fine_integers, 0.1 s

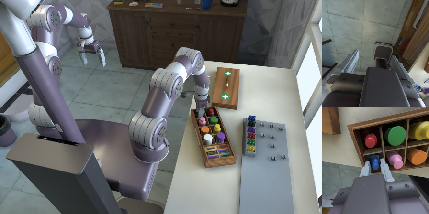R 505 -308 66, 0 0 -100, -93 -38 0, 30. L 493 244 338, 0 0 -100, 0 -100 0, 94. Base. Camera -395 -399 1045, 66 23 -72, 26 -96 -7
50499,-30849,6614,-26051,17542,-38,3038,49279,24421,33769,-31414,3,36,9400,0,0,0

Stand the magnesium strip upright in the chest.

50166,-31228,8869,-26012,17598,-45,3038,49274,24441,33771,-31414,2,43,9400,-6,-3,-1
